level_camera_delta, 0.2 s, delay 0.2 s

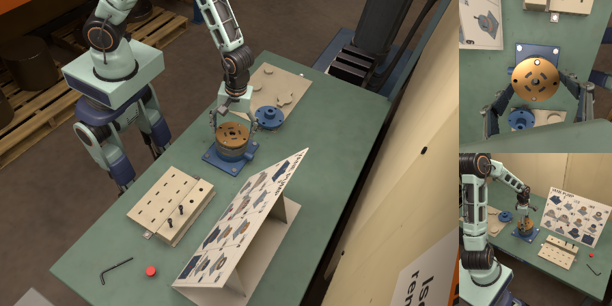R 46 820 744, 0 100 0, -98 0 20, 111. Base. Camera 924, 3 78 62, 100 -4 0

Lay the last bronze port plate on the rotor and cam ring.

R500509500500500500487 B500500500
